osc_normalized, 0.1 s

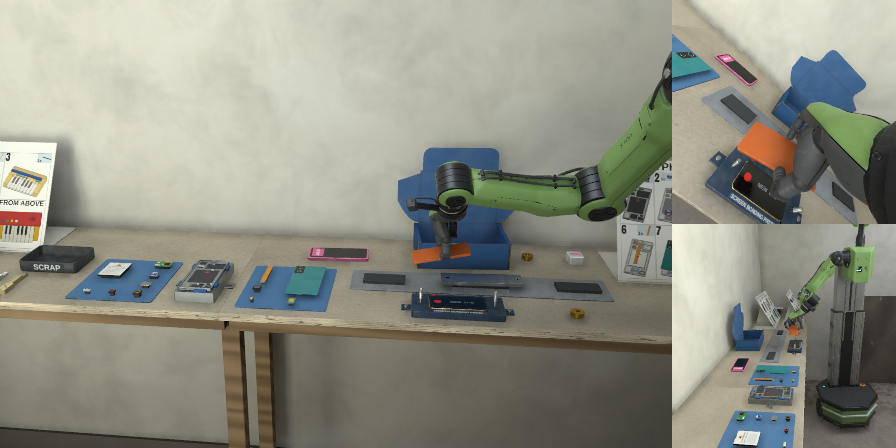R 388 -503 131, -9 -7 -99, -5 -100 8, 31, tips 15 16 110, 15 79 111, 6 45 63, -10 43 56. Base. Camera 670 831 675, -4 -94 -34, -100 4 0

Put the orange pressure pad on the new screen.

[-0.081, 0.029, -0.093, 0.008, -0.031, -0.042, 0.67, 0.000, 0.000, 0.000, 0.000, 0.000, 0.000, 0.000, 0.000, 0.000, 0.000, 0.000, 0.000, 0.000, 0.000, 0.000]
